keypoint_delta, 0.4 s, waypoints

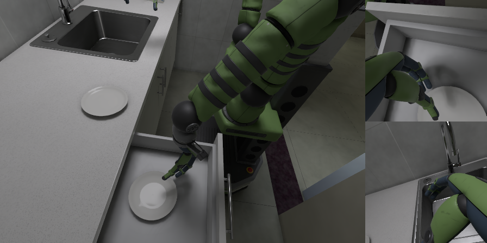R -145 302 901, -31 63 -71, -92 -1 40, 118, tips 15 -28 141, 23 110 144, 6 110 144. L 25 585 268, -45 82 -36, -64 -57 -51, 40, tips 15 -14 146, 23 -69 144, 6 -69 144. Camera 1417, 8 76 65, 99 -10 0

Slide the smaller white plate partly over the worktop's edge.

R500500500500500499500500499 L500468499t500501500i500499500m501501500
